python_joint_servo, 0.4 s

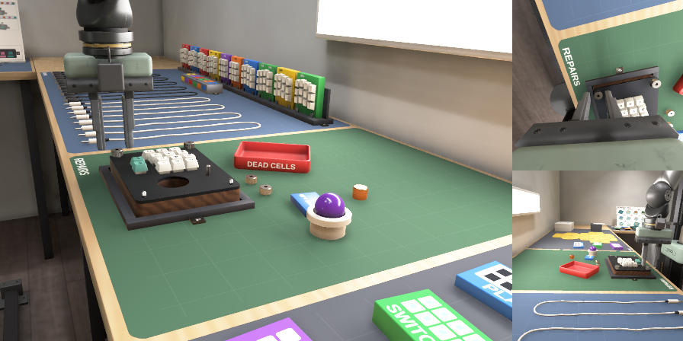R joints 36 29 -16 117 12 36 126, 334 -339 53, 0 -1 -100, -11 -99 1, 27. Torso joints 480. Base. Camera -315 -247 235, 84 -42 -34, -43 -90 3
arm.servo_j([0.623, 0.499, -0.278, 2.045, 0.215, 0.624, 2.207])
arm.gripper.move(0.027)
torso.move(0.480)
base.move(0.000, 0.000, 0.000)

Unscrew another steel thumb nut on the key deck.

arm.servo_j([0.539, 0.537, -0.386, 2.050, 0.336, 0.614, 2.547])
